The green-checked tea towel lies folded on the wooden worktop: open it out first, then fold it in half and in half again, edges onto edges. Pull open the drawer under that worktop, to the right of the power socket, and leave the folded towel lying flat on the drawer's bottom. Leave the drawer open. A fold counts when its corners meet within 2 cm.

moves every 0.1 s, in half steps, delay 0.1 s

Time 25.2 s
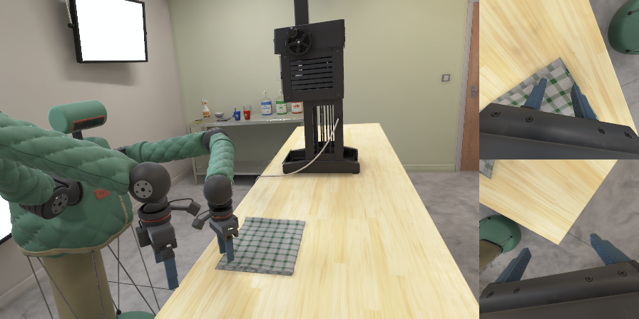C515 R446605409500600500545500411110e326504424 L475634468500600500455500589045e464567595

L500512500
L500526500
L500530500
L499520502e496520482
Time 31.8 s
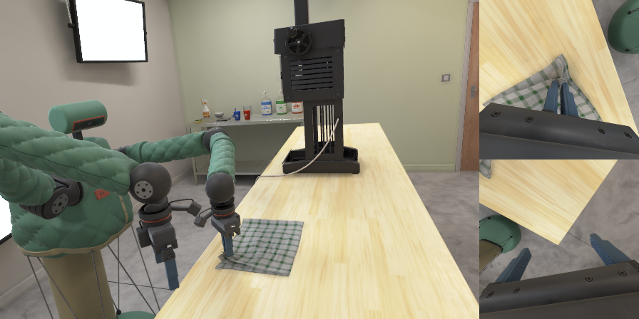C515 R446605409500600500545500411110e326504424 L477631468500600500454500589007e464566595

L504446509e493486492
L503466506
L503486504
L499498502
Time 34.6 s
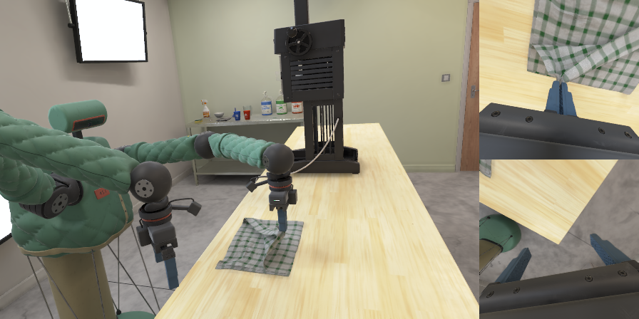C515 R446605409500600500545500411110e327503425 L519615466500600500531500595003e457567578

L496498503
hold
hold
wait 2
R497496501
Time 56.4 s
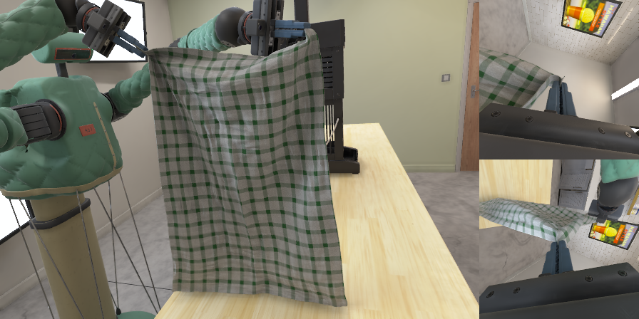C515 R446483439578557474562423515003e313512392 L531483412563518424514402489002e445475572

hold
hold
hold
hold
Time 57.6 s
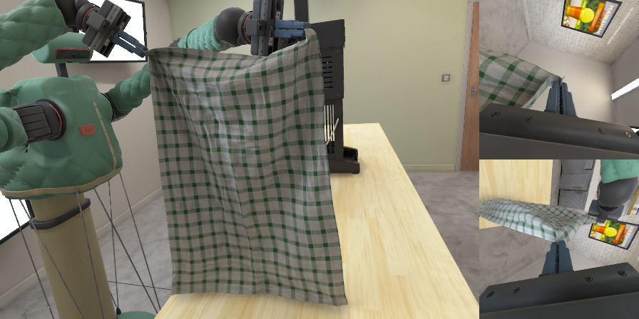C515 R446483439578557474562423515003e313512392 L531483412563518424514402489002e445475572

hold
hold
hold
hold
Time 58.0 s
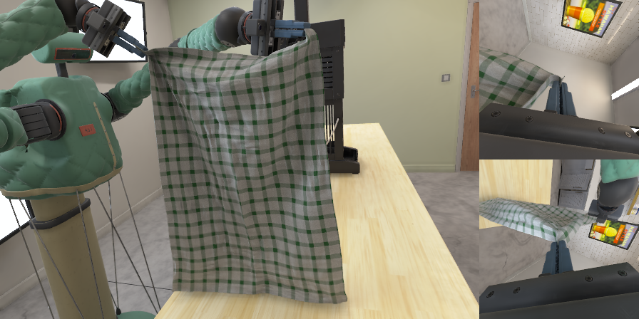C515 R446483439578557474562423515003e313512392 L531483412563518424514402489002e445475572

R514522550497498501500 L511526553502496496500
R528548596495496502500 L527550598505492494500e546512563
R541562628495496502500 L545564630506492492500e560518588
R539560627495496502500 L542566626506492492500e551526579
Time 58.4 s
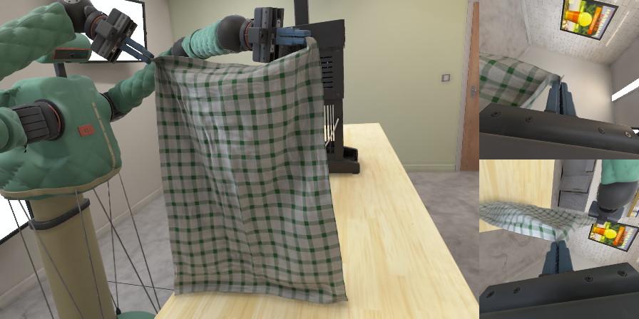C515 R449488448578557474562423517003e320512392 L534487420565517426512402487002e450474582

R536564621495496502500 L538568622508492493500
R532566614495494502500 L532570614510492494500
R530568606495494502500e598514524 L529572608512492495500
R527574603495496502500 L527578603514494494500e527528560
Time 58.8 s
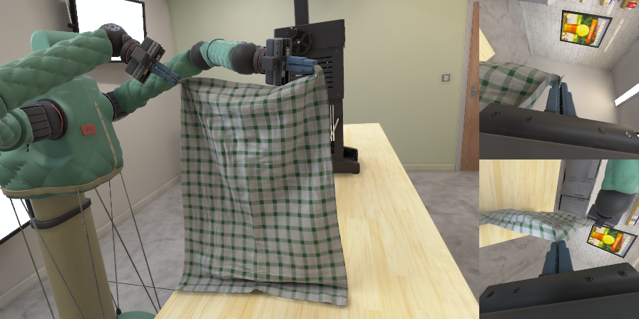C515 R457502473578557474562425522003e340513396 L543502445570518431508402483002e461477604

R527580600496496500500 L527584598518498496500e520518549
R527588598496496500500 L530588597522500498500e516516542
R529594599494496499500 L530594597525500500500e513514536
R528590596494496499500 L529594595524500501500e509514530
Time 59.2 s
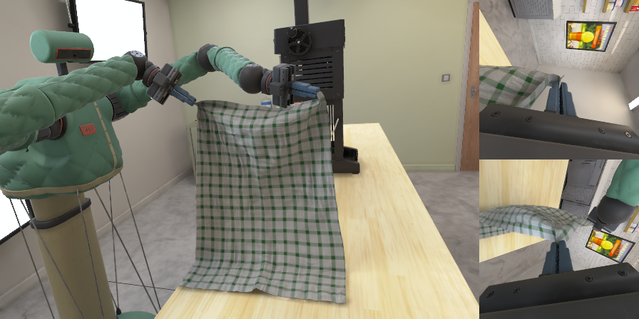C515 R463520493578557474562426526003e361516402 L549519465572524435505404471002e466479619

R528594596494496499500 L528596596525500500500e508514527
R528592594496496500500 L528594594525500500500e508514520
R526590593496496500500 L524592592525500500500e507512513
R525594594494496499500 L526592593525500500500e506516514
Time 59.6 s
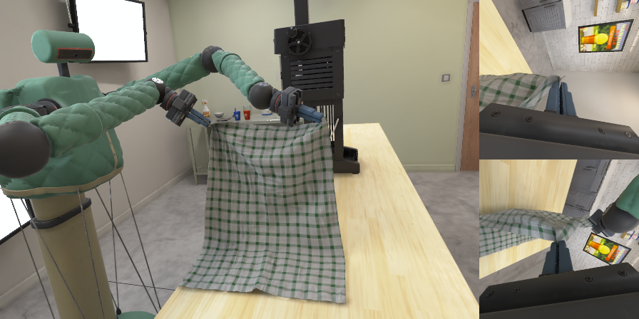C515 R470540513579555474561427531003e380525412 L555540485572534440505411455002e468480630

R527592595494496499500 L526594593523500499500e510530519
R528590594494496499500 L529592595522500500500e516546526
R528594596493496501500e576542574 L528594596524500501500e521566534
R528594596493496501500e581490579 L528596596525500500500e519568533
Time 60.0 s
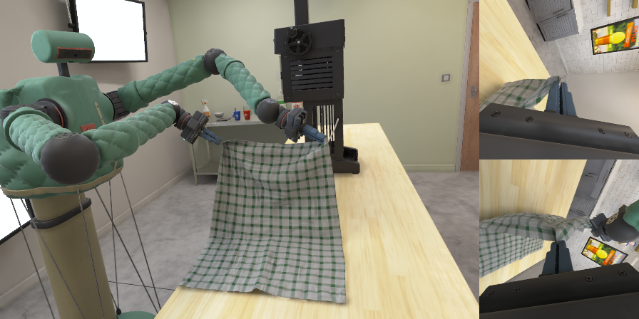C515 R476560532580554474560428536003e398535427 L561560503572544447504420440002e470483638

R528592596496496500500e584456585 L528596596525500500500e517572532
R526590593496496500500e584436594 L526590593523500499500e515574531
R525592590495496502500e579458603 L525592594523500499500e513572527
R526592593495496502500e579468616 L525592594523500499500e512574524
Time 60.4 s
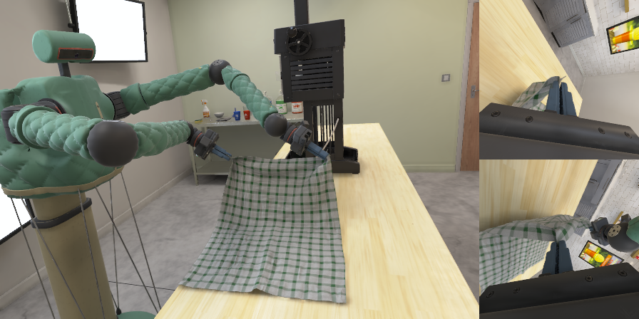C515 R483580551581552473559430540003e416529445 L568580523572552455504432427002e473496650

R527594591496496500500e573472624 L526592593525500500500e509570518
R527592591496496500500e565494622 L528592592525500500500e508574515
R526590588496496500500e550536610 L527592591523500499500e507568508
R525594590495496502500e540568605 L527594591523500499500e504576514
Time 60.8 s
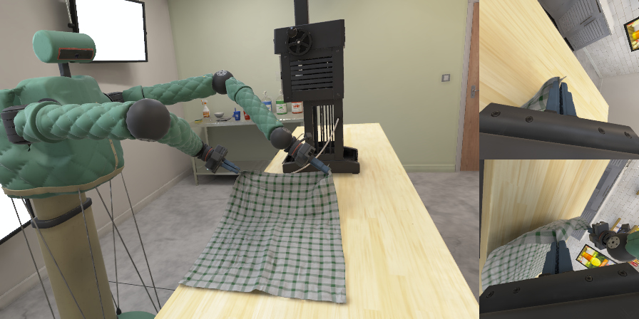C515 R489600571582551473557431544003e431523470 L574600542572559464504445416002e474508659

R524584583494496499500e535546609 L524584583521500500500e503578511
R522578579494496499500e533522617 L522578582521498500500
R519562571493494496500 L519564571514498499500
R515552562493494496500 L516552560510498498500
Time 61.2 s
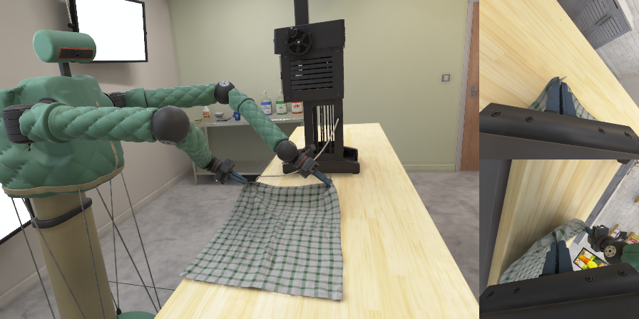C515 R495619589583549472556433549003e439530494 L580619561573564474504459409002e474520665

R513542552492496494500 L514544555508498497500e499558502
R514538550490496493500 L513542552508498497500e495564509
R514538550490496493500 L513542552505498498500
R513534548492496494500 L513536548503498499500
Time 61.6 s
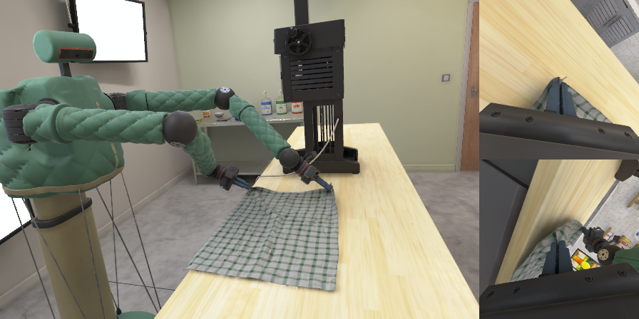C515 R499629601585544472552434555003e442538510 L584630573574564479504465407002e473528670

R507520529 L507520529503498499500
L498506508
R496496495500500500500
hold
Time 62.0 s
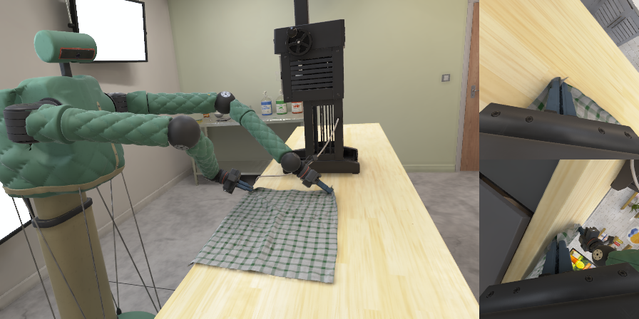C515 R501634608587540472549435558003e442542518 L586635580574564481505466406002e473532672

L496496498
R498498499
hold
L496496498
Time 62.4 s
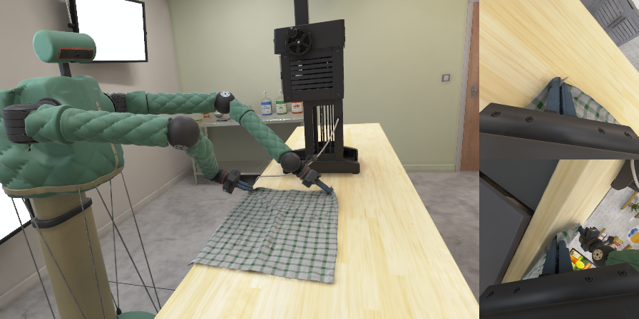C515 R501634608587540472549435558003e442542519 L586635580574564481505466406002e472532672

hold
hold
hold
L496498498
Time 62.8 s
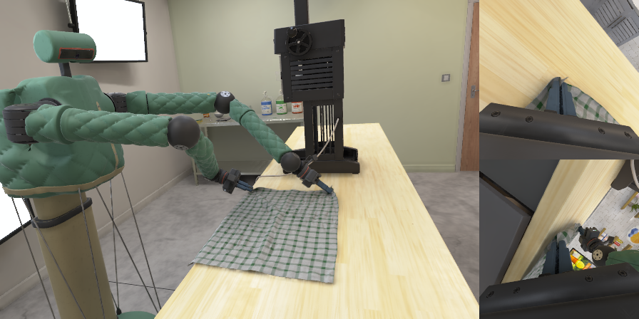C515 R501634608587540472549435558003e442542519 L586635579574564481505466406002e473532672

hold
R498498499500500500523 L496496498500500500524
hold
hold
L496498500
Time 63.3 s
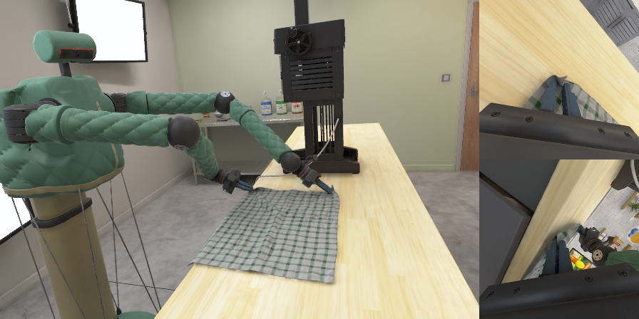C515 R501634608587540472549435558003e442542519 L586635579574564481505466406023e473532671

hold
hold
hold
hold
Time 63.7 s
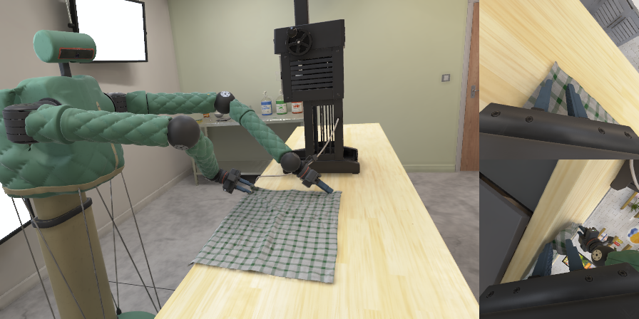C515 R501634608587540472549435558025e442542519 L586635579574564481505466406026e473532672

R495490502 L502488501
R492476507 L507472504
R490454511500500500503 L509452505500500500503
R492434507 L503436504
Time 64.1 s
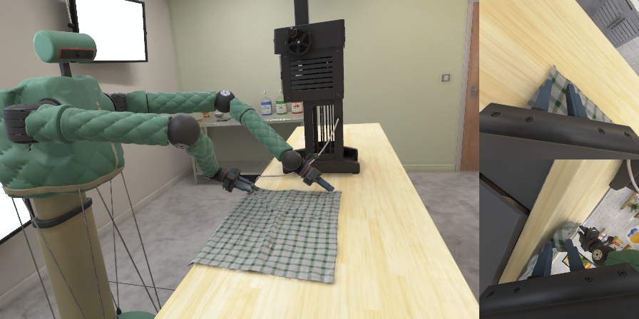C515 R500631609587540472549435558026e442540519 L588632580574564481505466406026e473531672

R496418495500500500509 L493420501500500500508
R500410478501502503500 L484410496501498503500
R503420456506504505500 L477420497499494506500e503454490
R502438427511508510500 L472438501499488511500
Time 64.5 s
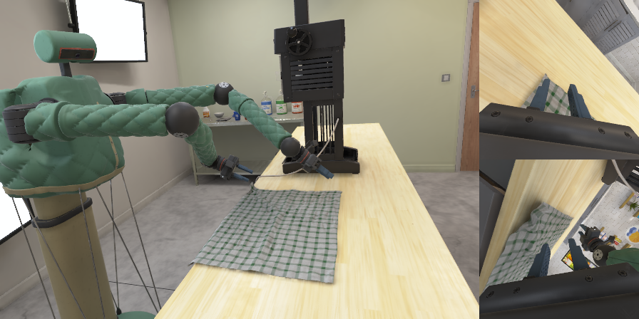C515 R500615607586542471550435557035e443530515 L587616580574565481506466406034e472521675

R499466398512514515500 L467466507496482516503
R499482377517516520500 L463482510494478520500
R497492368520518522503 L461490513495476522500
R495494364520518522500 L459494514494476524500
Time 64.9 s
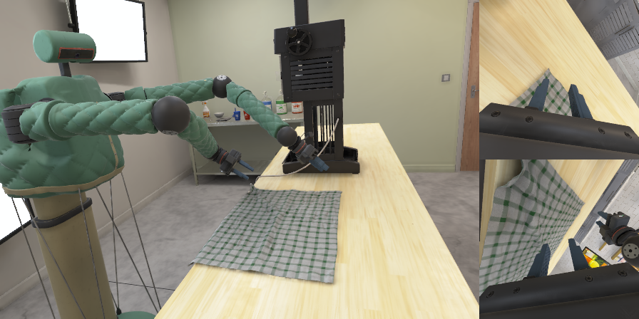C515 R501609585578555469563437545035e440524494 L580610582568573488523464409037e471512677

R493496367517518523500 L459492514494476524500
R493494367519518524500 L458490516495474522500e502498488
R495494368519518524500 L458490516495474522500
R494492366520518522500 L459492514495476522500
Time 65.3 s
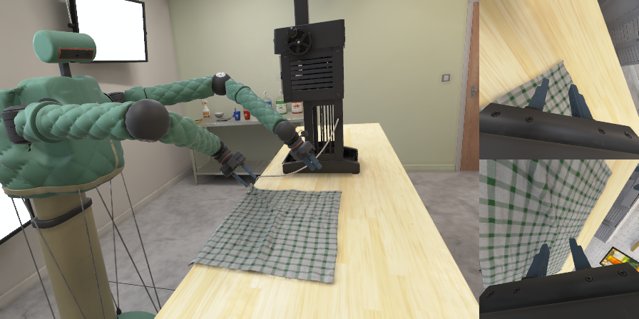C515 R500608558563571469578443527038e429523466 L572608585556583496544466417037e470509679

R494494366520518522500 L459492514495476522503
R494494370520518522500 L458492512493476521500
R495494368519518524503e434502415 L458492512492474523500
R494492366519518524500e435500423 L459492514494474524500
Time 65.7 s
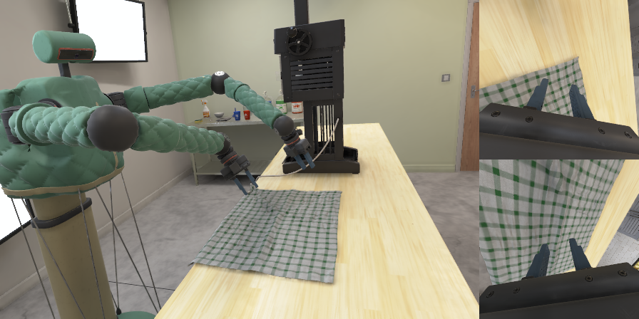C515 R500608530546584473588454509038e415522443 L564607588543590501563471428040e469508682

R494492370517518523500e438504433 L459490513495474522500
R493492367519518524500e438510438 L458490512495476522500
R494492370520518522500e444510448 L456490511494476524500
R494490366520518522500e446510453 L458490512494474524500
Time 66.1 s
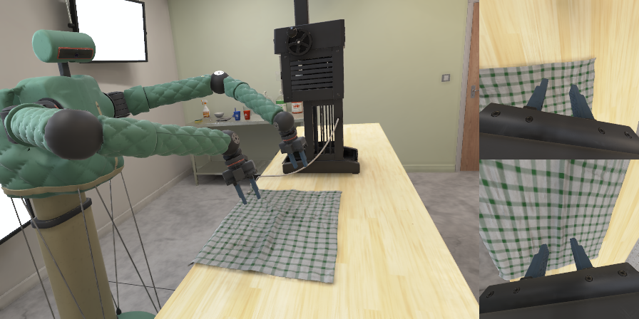C515 R499606503528594480595470492041e400521427 L556606590527596503579480442040e469507684

R493490372520518522500e454510462 L459490510493476521500
R493492372517518523500 L458490512493476521500
R495490373517518523500 L459492514494476524500
R495488373519518524500 L459490513494474524500e504514493
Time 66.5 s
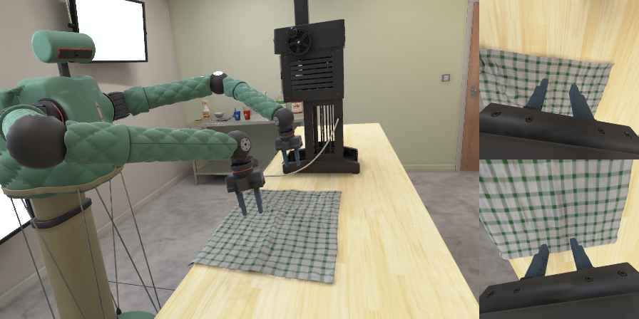C515 R498605475511599491596488477041e387522416 L547605593511599502590491458040e468508688

R494490400516514517500 L468492510495480518500
R496492452507506508500
L494496503
hold
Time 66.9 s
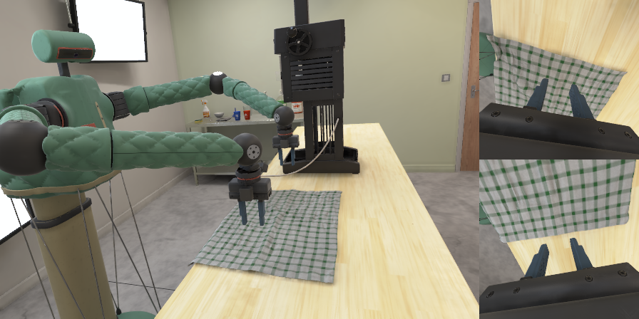C515 R498604458500600500595500469041e380523412 L542604594501600500595499469040e467508690

hold
hold
hold
R501498503 L498498504
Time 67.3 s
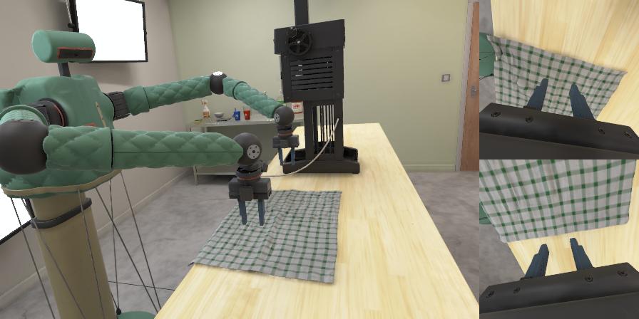C515 R498604459500600500595500469041e380523412 L542604594501600500595499468040e467508690

L499498506
R499498502
hold
hold
